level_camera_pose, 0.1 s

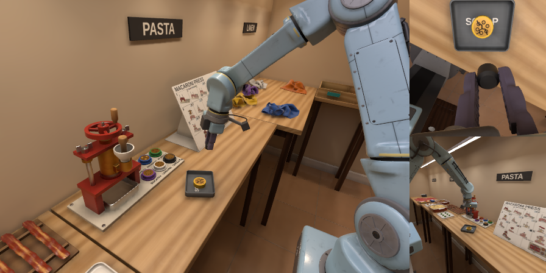R 42 355 589, -13 99 -3, -24 0 97, 21. Base. Camera 528, 3 48 87, 100 -7 0
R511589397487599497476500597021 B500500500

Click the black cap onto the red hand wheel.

R501580395487599497476500597000
